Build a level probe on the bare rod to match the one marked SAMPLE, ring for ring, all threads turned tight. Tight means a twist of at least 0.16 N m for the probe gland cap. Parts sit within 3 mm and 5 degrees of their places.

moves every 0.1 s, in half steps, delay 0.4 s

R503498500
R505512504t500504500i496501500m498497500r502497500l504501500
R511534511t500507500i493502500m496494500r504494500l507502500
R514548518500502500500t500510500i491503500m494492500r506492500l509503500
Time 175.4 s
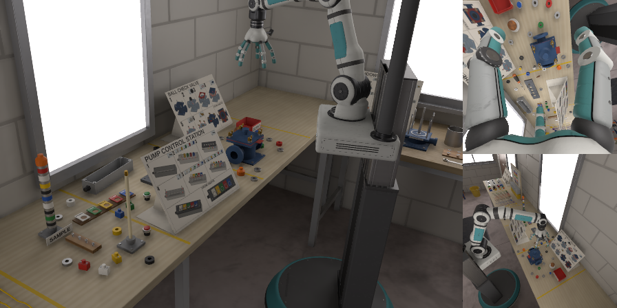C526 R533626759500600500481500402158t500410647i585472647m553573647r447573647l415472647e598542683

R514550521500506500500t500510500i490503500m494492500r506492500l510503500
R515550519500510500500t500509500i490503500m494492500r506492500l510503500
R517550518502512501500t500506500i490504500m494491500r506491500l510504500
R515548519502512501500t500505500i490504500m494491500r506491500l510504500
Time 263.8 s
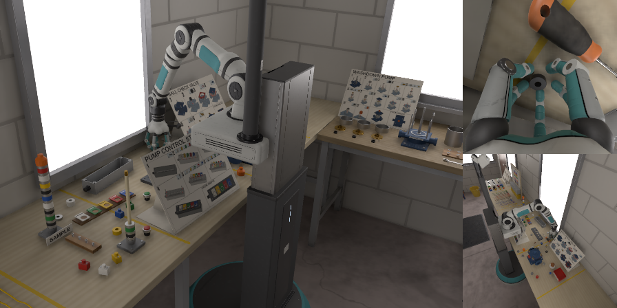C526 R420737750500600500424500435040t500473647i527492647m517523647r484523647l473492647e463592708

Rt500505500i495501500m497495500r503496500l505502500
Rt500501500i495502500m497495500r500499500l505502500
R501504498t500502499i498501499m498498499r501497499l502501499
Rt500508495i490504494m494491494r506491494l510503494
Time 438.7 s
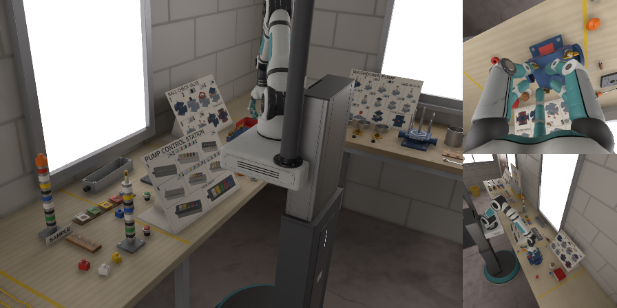C526 R545689745500600499404500527040t500471647i527491646m517523647r484523646l473491647e547561670

R546562574503512500500
R543564572501512498500
R543568569501510498500
R539570563503508500500
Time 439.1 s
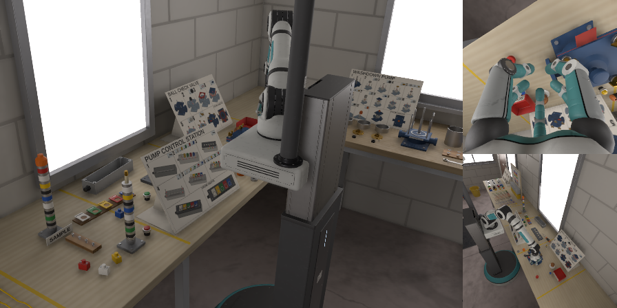C526 R556700763500600499406500534040t500471647i527491646m517523647r484523646l473491647e553578683

R532562553
R523548538
R511524519
R502506504
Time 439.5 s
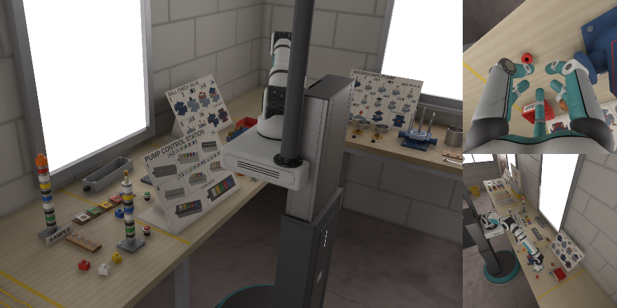C526 R566715779501600499409501542040t500471647i527491646m517523647r484523646l473491647e557603693

hold
hold
hold
hold
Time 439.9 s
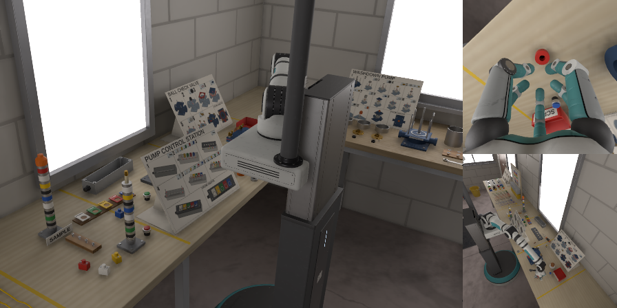C526 R570724786501600500410501543040t500471647i527491646m517523647r484523646l473491647e559615695

hold
R498496496
hold
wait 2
R508510481
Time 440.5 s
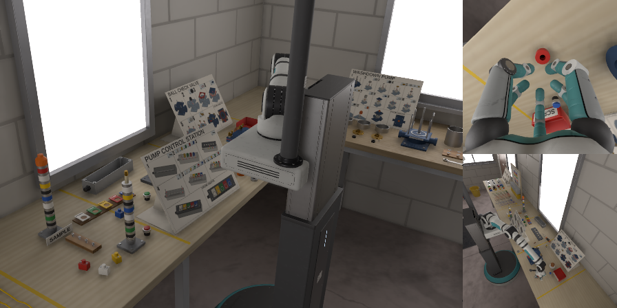C526 R570724786501600500410500543040t500471647i527491646m517523647r484523646l473491647e559615695

R511526466499500502500
R512540469
R508548476
R505544486
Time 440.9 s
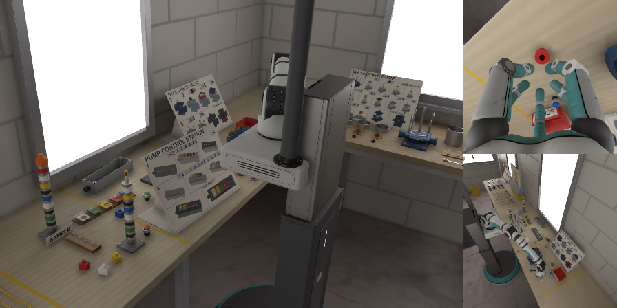C526 R570725784501600500410501543040t500471647i527491646m517523647r484523646l473491647e559613695

R502534494t500502500i499500500m499499500r501499500l502501500
R500520497t500505500i496501500m497496500r502496500l505502500
R500510497
Rt500505500i496501500m497496500r503496500l505502500
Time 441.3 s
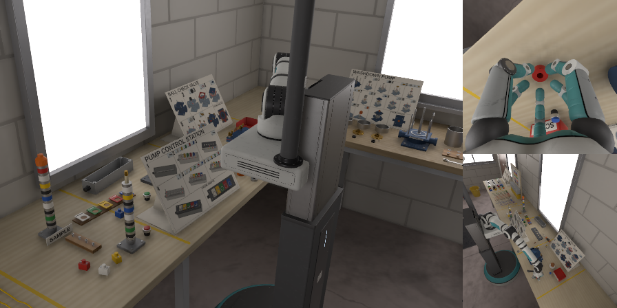C526 R572735780500600500410500543040t500471647i527491646m517523647r484523646l473491647e560616695

Rt500505500i496501500m497496500r503496500l505502500
Rt500505500i496502500m497496500l505502500
Rt500500499i496502500m499500500l505502500
R500498497t500499500i495502500r500500499l501500500
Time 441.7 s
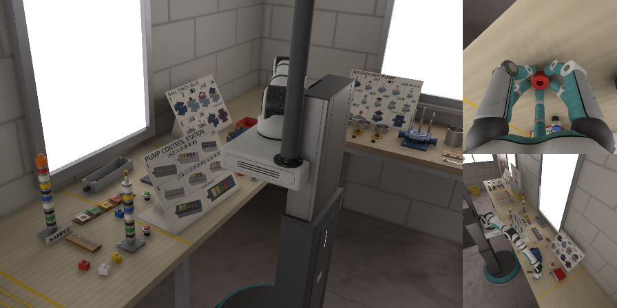C526 R572737780500600500410500543032t500476647i524492646m515519647r486519646l477493647e560618695

R499470494t500505498i495501498m495494497r504495497l506502497
R496434489t500512495i487504492m490487492r509488492l514504492
R485406473500496500500t500517491i479507486m486481487r514481487l522507486
R474402455500492500500t500517491i479507486m486480486r514481487l523507486
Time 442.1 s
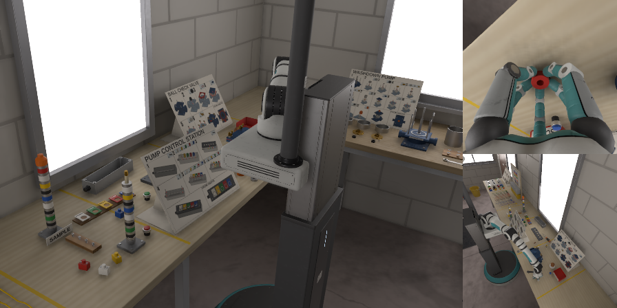C526 R572737780500600500410500543030t500477647i521493647m514519647r487518647l480494647e560618695

R469404443500490500500l522508486
R463410436499490502500l521508487
R458416430499490502500m487480487
R455422427497488500500i479506488
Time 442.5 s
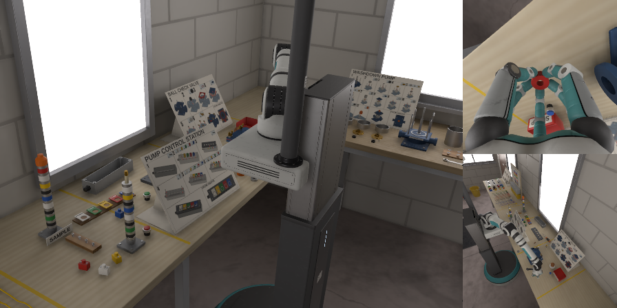C526 R569720774500600500409500540025t500480646i520494646m512518646r488516646l482494646e559598692

R452428422498488499500
R448434420500488500500
R445440417499488502500
R445444414497488500500
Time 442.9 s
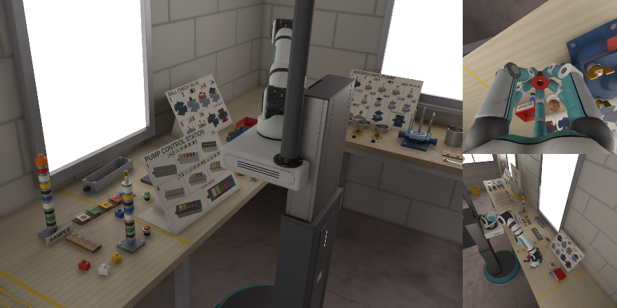C526 R560702760500600500406500533025t500480646i520494646m512518646r488516646l482494646e554575681

R443450413497488500500
R442454412499490502500
R440460411499490502500
R439464409498488499500m488479486l520509487
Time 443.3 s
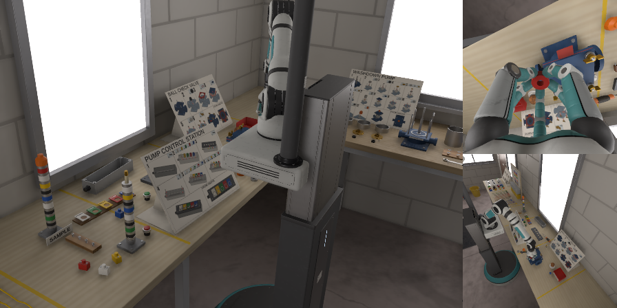C526 R549689742500600500403500524025t500480646i520494646m512518646r488516646l482494646e548558666

R437466408498488499500
R437468408499488502500
R439472409499488502500
R439474409499488502500
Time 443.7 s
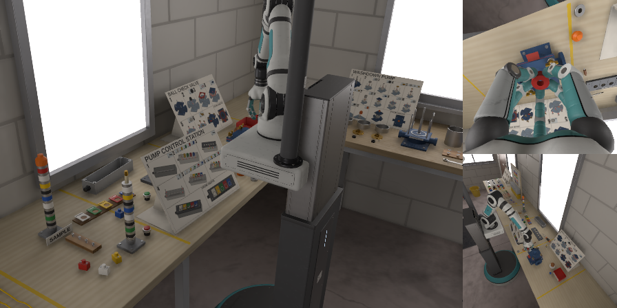C526 R536680723500600500401500516025t500480646i520494646m512517646r488516646l482494646e543547650

R437476408499488502500
R435476407497490500500
R437476408497490500500
R436478410499488502500
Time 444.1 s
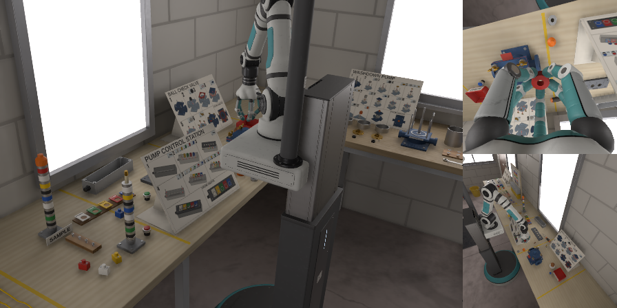C526 R522674703500600501400500507025t500480646i520494646m512517646r489517646l482494646e541540633

R436478410499488502500r512481487
R436478410499488502500
R437480408499488502500
R437480408497488500500
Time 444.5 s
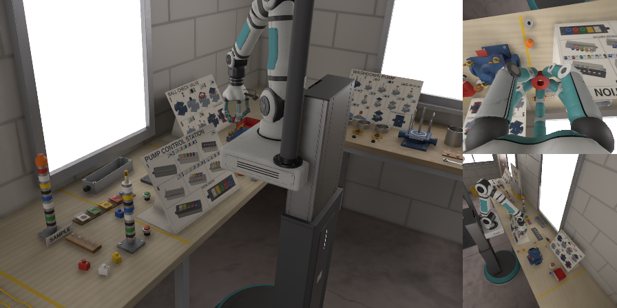C526 R508669683500600501400500499025t500480646i520494646m512517646r489517646l482494646e543537618

R434480409497490500500
R434482409499490502500
R434482409498488503500
R436484410496488502500
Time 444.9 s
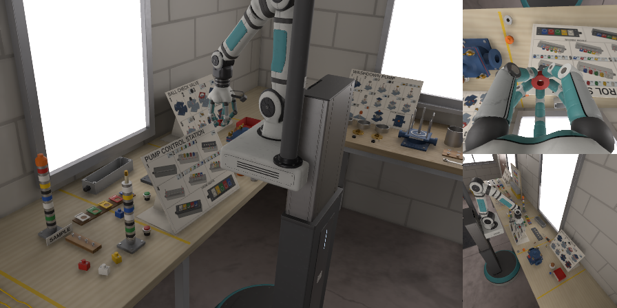C526 R494665663501600501401501490025t500480646i520494646m512517646r489517646l482494646e548536608

R433486410497488500500
R431488409499488502500
R433490407499488502500i480507488r511481487l519508488
R435492407497490500500
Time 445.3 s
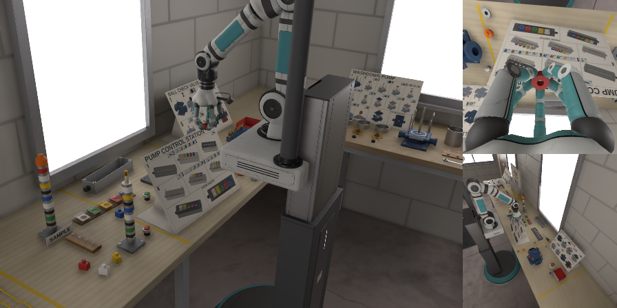C526 R480662642500600501402500482025t500480646i520494646m512517646r489517646l482494646e551536606

R435490407497490500500
R434490406497488500500
R434490406499488502500
R435492407499488502500
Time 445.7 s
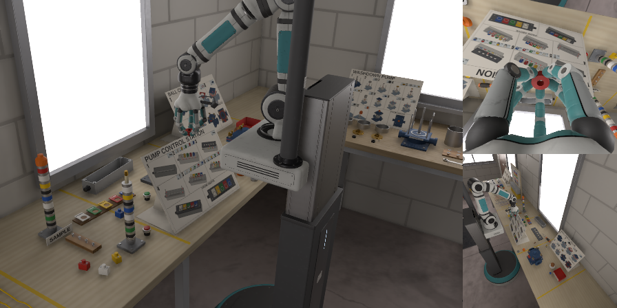C526 R466660622500600501404501474025t500480646i520494646m512517646r488516646l482494646e546536608

R437492405496488502500
R437490405496488502500
R437490405499490502500
R437490405499490502500
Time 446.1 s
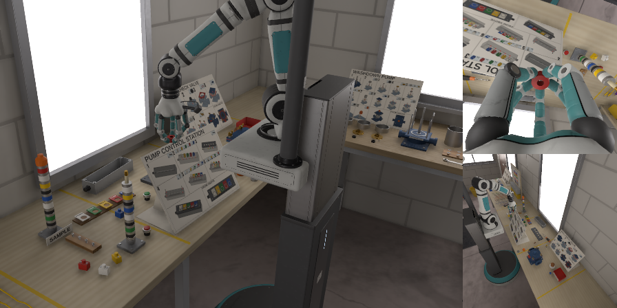C526 R452658602500600501406501465025t500480646i520494646m512517646r488516646l482494646e535537607

R438490404497488500500
R440490408497488500500
R447492416
R455492427499498502500
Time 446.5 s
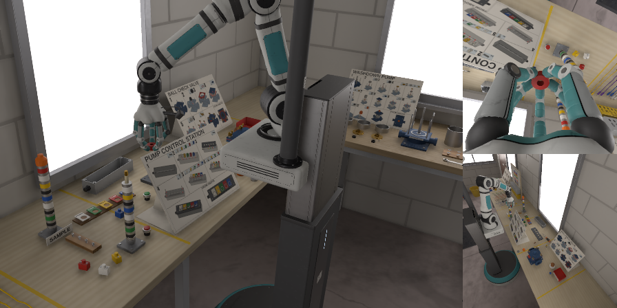C526 R439656581500600501409500458025t500480646i520494646m512517646r488516646l482494646e523540601

R476494459
R494496488
Rt501517491m488478486l519509489
hold
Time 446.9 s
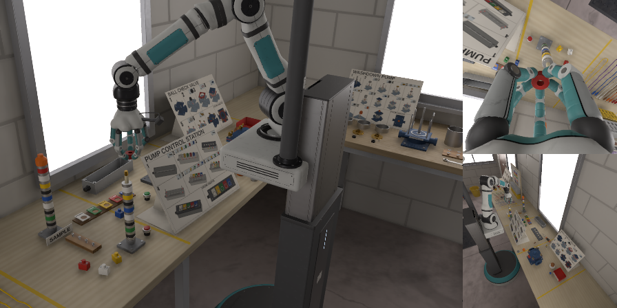C526 R426655562500600500412500453025t500480646i520494646m512517646r488516646l482494646e511545594

hold
hold
R503498502
R505498504
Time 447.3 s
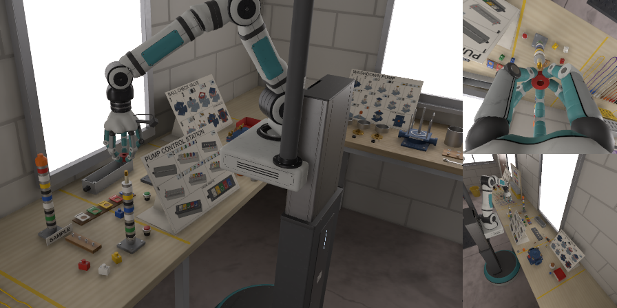C526 R425655560500600500412500453025t500480646i520494646m512517646r488516646l482494646e511545593

hold
hold
hold
R503520502
R505538504
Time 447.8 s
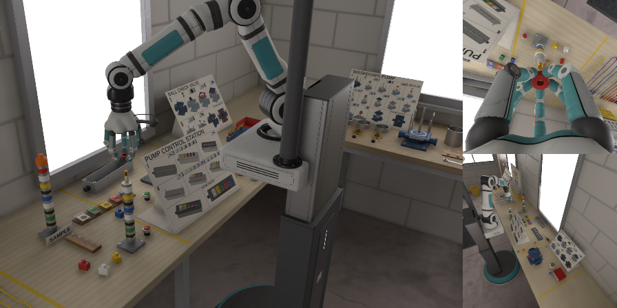C526 R426655560500600500412500453025t500480646i520494646m512517646r488516646l482494646e511545593

R503542502
R503534500t501517491i481506489r512481487
R504524501
R503516502
R503512502
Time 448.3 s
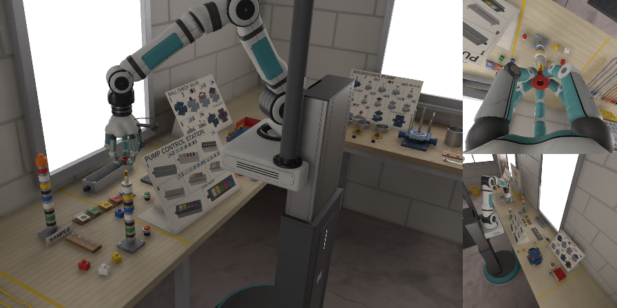C526 R426660561500600500412500453025t500480646i520494646m512517646r488516646l482494646e508547593

R503510500
R503506500
hold
hold
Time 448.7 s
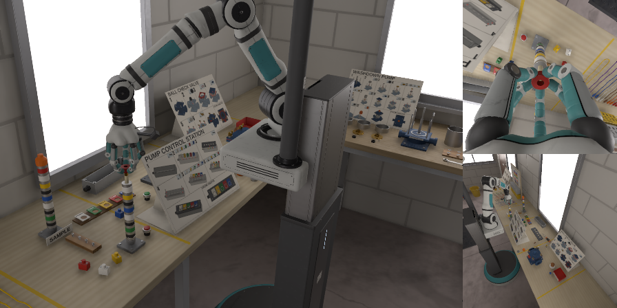C526 R426666561500600500412500453025t500480646i520494646m513517646r489516646l482494646e506548592

hold
R503514502
R502532501
R502534501
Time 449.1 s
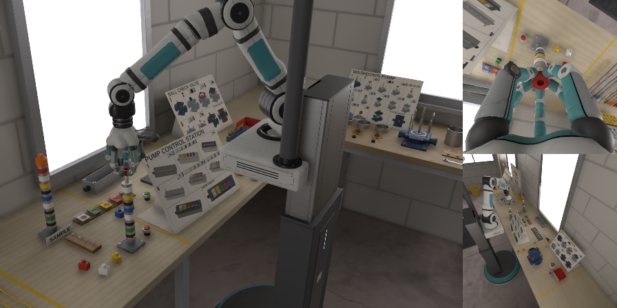C526 R426667561500600500412500453025t500480646i520494646m513517646r489516646l482494646e506548592

R502526501t501513493i485505492m491483490r509485491l514507492
R503516502t500505498i495502498m497494497r503495498l505503498
R502508501t500499500i501500500m500501500r500501500l499500500
R503502500
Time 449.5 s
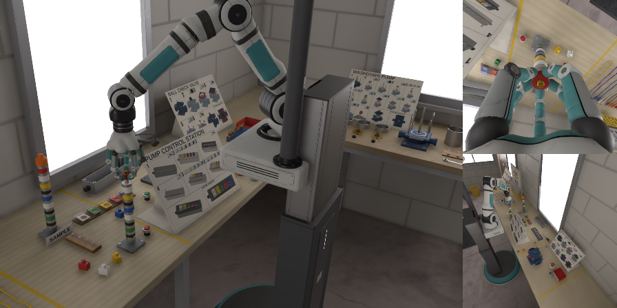C526 R426672561500600500412500453025t500480646i520494646m513517646r489516646l482494646e503550591

Rm500500499r499500499
Rt500499499i500500499m500500499r499500499l499500499
Rt500497500i502499500m502502500r498502500l497499500
Rt500493500i506498500m504504500r496505500l492497500
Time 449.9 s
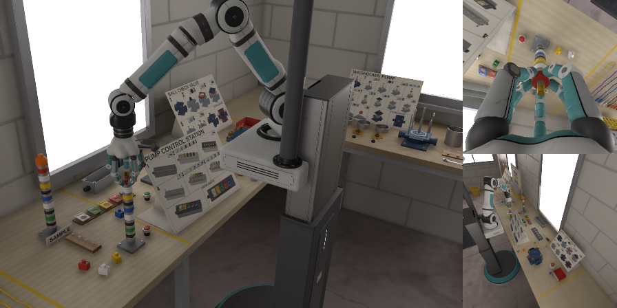C526 R426675561500600500412500453029t500478647i522493647m514519647r488518647l480494647e502551590

Ri506498500m504504500
Rt500497500i504499500m502502500r498503500
R502492501l498500500
R503464502
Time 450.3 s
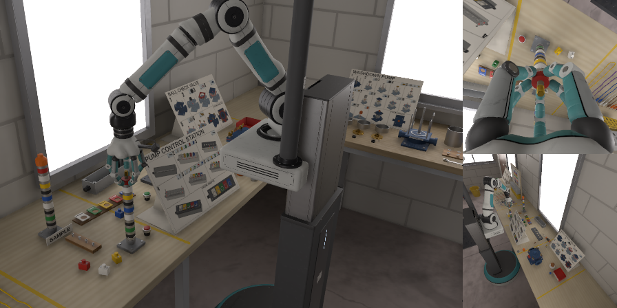C526 R426675561500600500412500453034t500475646i523493646m515521647r486520646l478493647e502551590

R503432502
R507408508
R515402517
R531414542501500498500
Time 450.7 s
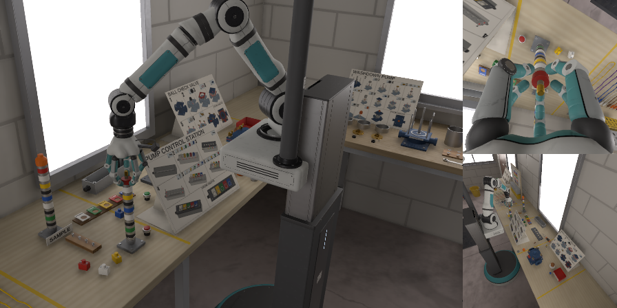C526 R426672561500600500412500453041t500472646i527492646m517523647r484523646l473491647e503550591

R545434566
R554452580
R558466585500502500500
R558480588
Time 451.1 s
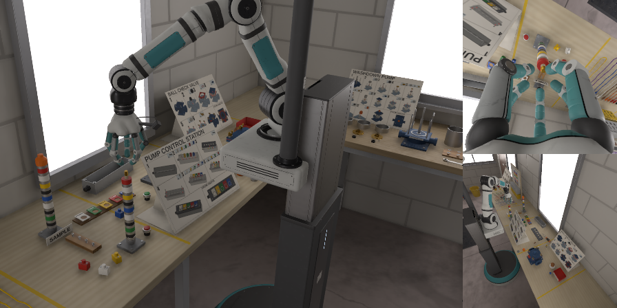C526 R429653565500600500412500453041t500472646i527492646m517523647r484523646l472491647e515543596

R559490591
R557500593
R557508593
R557514593
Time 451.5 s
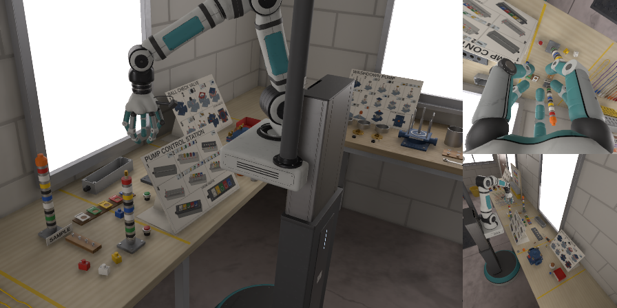C526 R441645583499600499412499453041t500472646i527492646m517523647r484523646l472491647e530538604

R557518590503502500500
R557522590
R557524590
R556526591
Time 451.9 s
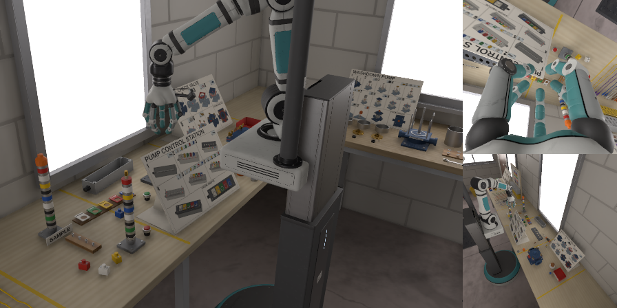C526 R453647603500600499412499453041t500472646i527492646m517523647r484523646l472491647e543536607

R557526590
R558526588501502498500
R561526588
R561526588
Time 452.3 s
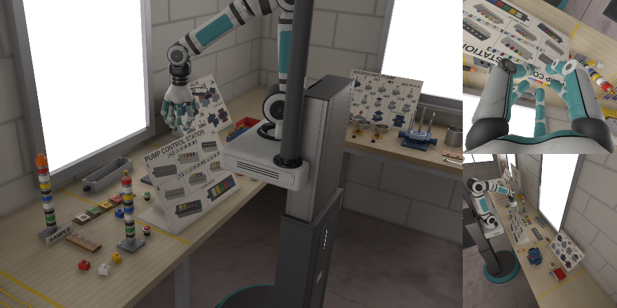C526 R465652623500600500411499454041t500472646i527492646m517523647r484523646l472491647e550536607

R562526586
R562526586
R563526585
R567526583503502500500
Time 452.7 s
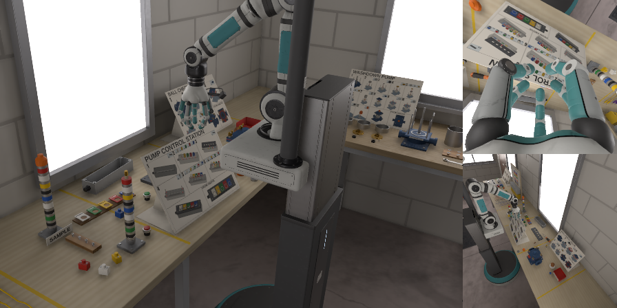C526 R478658641500600499411500455041t500472646i527492646m517523647r484523646l472491647e552536606

R570528580
R571534575
R570542572
R569554564
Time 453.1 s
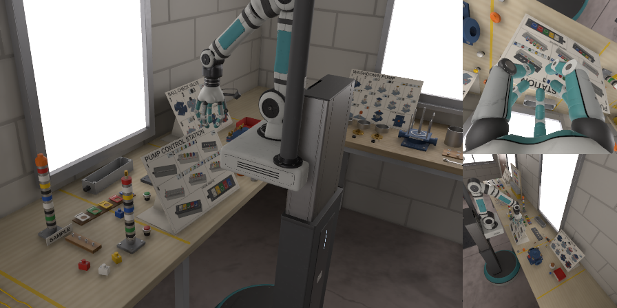C526 R492664659500600499410499455041t500472646i527492646m517523647r484523646l472491647e549536606

R566566556
R561576545501502498500
R559582538
R554588532
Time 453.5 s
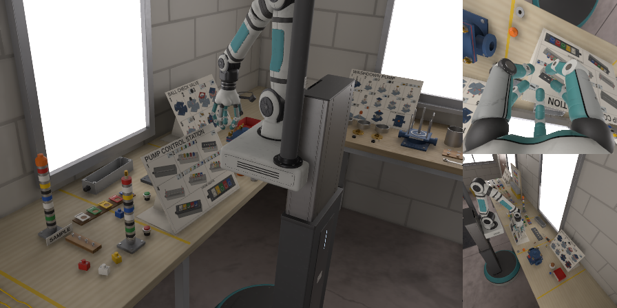C526 R507673674499600500410499456041t500472646i527492646m517523647r484523646l472491647e543536615

R552592525
R548596517
R543594513
R534580509
